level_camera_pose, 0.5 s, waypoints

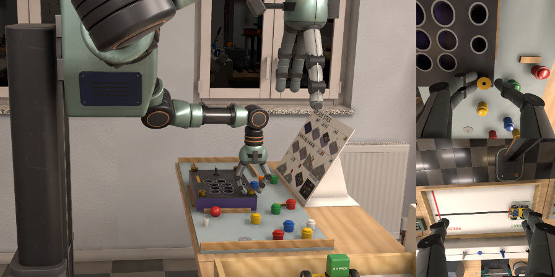R 136 115 798, 0 100 0, -12 0 99, 126, tips 0 -75 146, 12 74 147, -12 74 147. L 153 568 1700, 0 100 0, 100 0 8, 30, tips 0 24 145, 12 -23 147, -12 -23 146. Base. Camera 649, 1 23 97, 100 -2 0
R534529449500600500488500599126t500500500i500500500m500500500 L538642675500600500600500508030t500500500i500500500m500500500 B500500500

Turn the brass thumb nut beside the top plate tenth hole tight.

L538642675500600500600500505022t500496500i500505500m500505500
